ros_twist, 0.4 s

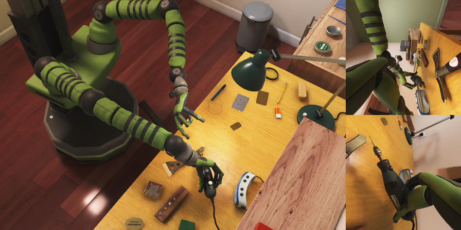R 960 -382 827, 42 -42 -81, 68 74 -3, 47, tips 16 11 148, 24 73 145, 7 73 144. L 812 -194 898, 85 -25 -47, 12 95 -30, 84, tips 15 28 141, 15 -110 144, 7 -33 81. Camera 1060 -940 2118, -24 51 -82, 89 46 2

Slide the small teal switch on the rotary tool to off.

right_twist: {linear: {x: -0.065, y: -0.017, z: 0.033}, angular: {x: 0.03, y: -0.04, z: 0.58}}
right_gripper: {position: 0.032}
right_thumb: {thumb_x: 0.000, thumb_y: 0.000, thumb_z: 0.000}
right_index: {index_x: 0.000, index_y: 0.000, index_z: 0.000}
right_middle: {middle_x: 0.000, middle_y: 0.000, middle_z: 0.000}
left_twist: {linear: {x: 0.002, y: -0.061, z: -0.012}, angular: {x: 0.00, y: 0.00, z: 0.00}}
left_gripper: {position: 0.085}
left_thumb: {thumb_x: 0.000, thumb_y: 0.000, thumb_z: 0.000}
left_index: {index_x: 0.000, index_y: 0.000, index_z: 0.000}
left_middle: {middle_x: 0.000, middle_y: 0.000, middle_z: 0.000}
